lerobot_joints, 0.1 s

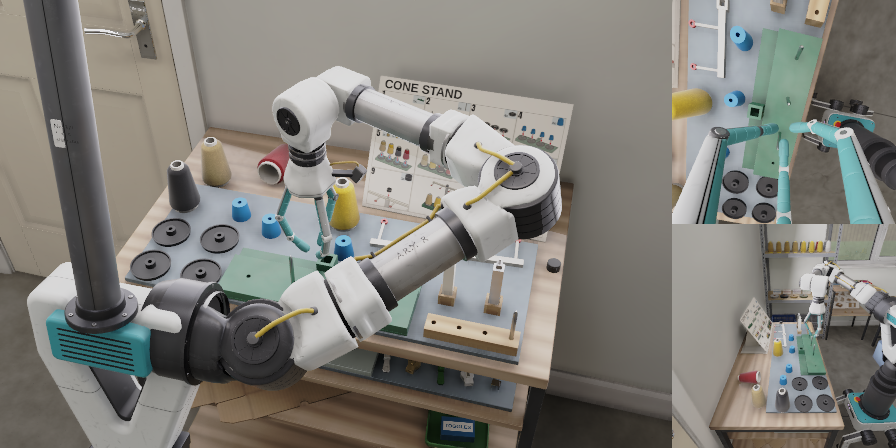R joints 133 52 -108 119 -71 88 83, 441 -155 150, 1 0 -100, -94 34 -1, 19, tips 0 -16 199, 15 8 199, -13 8 199. Torso joints 194. Base. Camera -488 -485 1103, 70 22 -68, 26 -96 -4
{"j1.pos": 133.5, "j2.pos": 52.3, "j3.pos": -107.7, "j4.pos": 119.4, "j5.pos": -70.6, "j6.pos": 87.5, "j7.pos": 83.4, "grip.pos": 11, "thumb_x.pos": 0.0, "thumb_y.pos": -16.1, "thumb_z.pos": 198.9, "index_x.pos": 14.6, "index_y.pos": 8.0, "index_z.pos": 199.1, "middle_x.pos": -13.4, "middle_y.pos": 7.7, "middle_z.pos": 199.2, "t1.pos": 194.0, "forward.pos": 0.0, "left.pos": 0.0, "turn_left.pos": 0.0}

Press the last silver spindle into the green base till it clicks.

{"j1.pos": 135.4, "j2.pos": 63.2, "j3.pos": -109.6, "j4.pos": 120.5, "j5.pos": -72.6, "j6.pos": 91.9, "j7.pos": 74.6, "grip.pos": 15, "thumb_x.pos": 0.0, "thumb_y.pos": -19.3, "thumb_z.pos": 198.9, "index_x.pos": 17.4, "index_y.pos": 10.2, "index_z.pos": 199.1, "middle_x.pos": -16.6, "middle_y.pos": 10.0, "middle_z.pos": 199.2, "t1.pos": 195.8, "forward.pos": 0.0, "left.pos": 0.1, "turn_left.pos": 0.0}
